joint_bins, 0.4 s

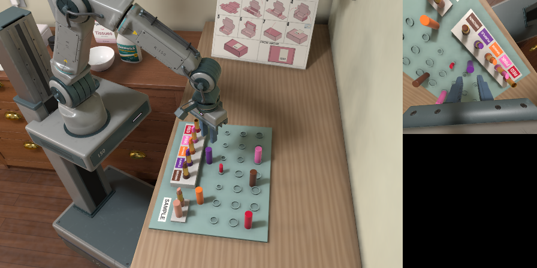R joints 6 22 18 107 -8 53 -59, 525 69 133, -1 0 -100, -96 28 1, 28. Torso joints 515. Camera 927 -548 912, -39 57 -72, 86 51 -6

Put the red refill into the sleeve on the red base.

131 159 122 107 119 117 120 66 128
